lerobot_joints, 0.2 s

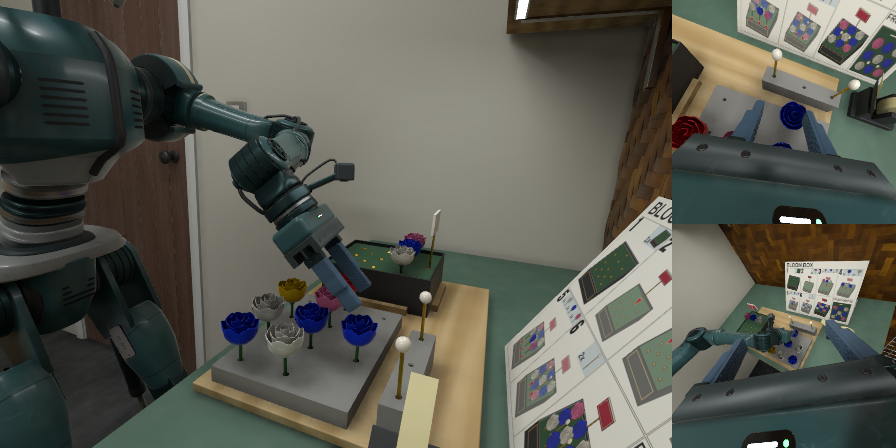R joints 67 63 -9 126 -85 89 30, 397 -232 492, 69 52 -50, 54 -83 -12, 110. L joints 75 7 -91 82 -146 80 85, 577 -34 127, 66 4 -75, 5 -100 0, 54. Torso joints 414. Base. Camera 689 -475 322, -30 93 -23, 95 32 4
{"right_j1.pos": 67.1, "right_j2.pos": 62.8, "right_j3.pos": -9.1, "right_j4.pos": 126.5, "right_j5.pos": -85.1, "right_j6.pos": 88.6, "right_j7.pos": 30.0, "right_grip.pos": 100, "left_j1.pos": 75.4, "left_j2.pos": 6.5, "left_j3.pos": -90.8, "left_j4.pos": 82.3, "left_j5.pos": -145.7, "left_j6.pos": 79.8, "left_j7.pos": 84.9, "left_grip.pos": 49, "t1.pos": 413.5, "forward.pos": 0.0, "left.pos": 0.0, "turn_left.pos": 0.0}

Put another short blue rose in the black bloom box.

{"right_j1.pos": 67.1, "right_j2.pos": 62.7, "right_j3.pos": -9.1, "right_j4.pos": 126.5, "right_j5.pos": -85.1, "right_j6.pos": 88.6, "right_j7.pos": 30.0, "right_grip.pos": 100, "left_j1.pos": 75.4, "left_j2.pos": 5.0, "left_j3.pos": -91.0, "left_j4.pos": 81.1, "left_j5.pos": -145.6, "left_j6.pos": 77.9, "left_j7.pos": 83.1, "left_grip.pos": 49, "t1.pos": 413.5, "forward.pos": 0.0, "left.pos": 0.1, "turn_left.pos": 0.0}
